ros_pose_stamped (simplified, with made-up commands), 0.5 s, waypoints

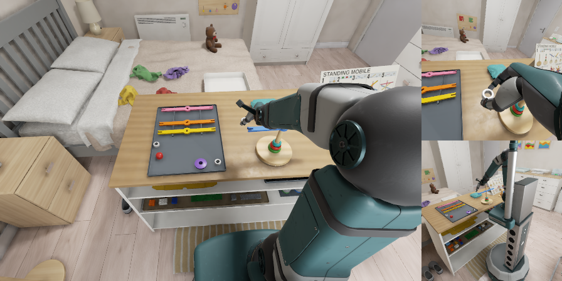R 542 -23 1003, 33 38 -86, 76 -64 2, 14, tips 15 25 124, 15 65 125, 7 43 66. Base. Head -5 50. Camera 16 166 1520, 64 -6 -77, -10 -100 0
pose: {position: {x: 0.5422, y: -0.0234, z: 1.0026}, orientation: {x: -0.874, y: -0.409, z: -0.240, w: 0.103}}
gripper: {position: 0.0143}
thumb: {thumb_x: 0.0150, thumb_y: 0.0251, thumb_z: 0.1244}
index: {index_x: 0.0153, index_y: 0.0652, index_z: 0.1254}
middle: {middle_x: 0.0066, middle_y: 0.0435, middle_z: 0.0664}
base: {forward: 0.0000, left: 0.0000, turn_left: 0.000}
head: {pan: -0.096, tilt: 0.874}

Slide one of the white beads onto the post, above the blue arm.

pose: {position: {x: 0.5286, y: -0.1897, z: 1.0735}, orientation: {x: -0.930, y: -0.262, z: -0.252, w: 0.060}}
gripper: {position: 0.0001}
thumb: {thumb_x: 0.0153, thumb_y: 0.0300, thumb_z: 0.1234}
index: {index_x: 0.0153, index_y: 0.0602, index_z: 0.1241}
middle: {middle_x: 0.0065, middle_y: 0.0435, middle_z: 0.0663}
base: {forward: 0.0000, left: 0.0000, turn_left: -0.001}
